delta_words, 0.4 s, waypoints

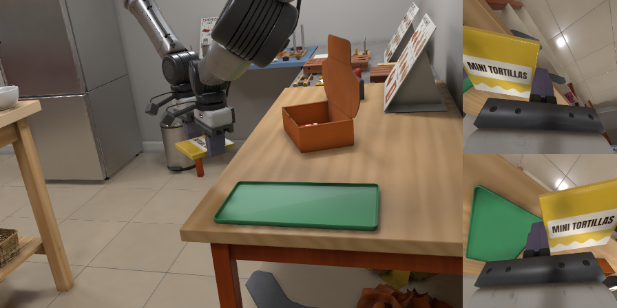R -78 355 991, -4 100 5, -45 -6 89, 0. L -138 353 1105, 3 100 -6, -45 7 89, 0. Base. Camera 469, -4 35 94, 99 12 0

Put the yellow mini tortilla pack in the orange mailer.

R left 1 up 1 away 3 tipaway 0 L right 1 up 1 near 3 tipaway 0 B509512490
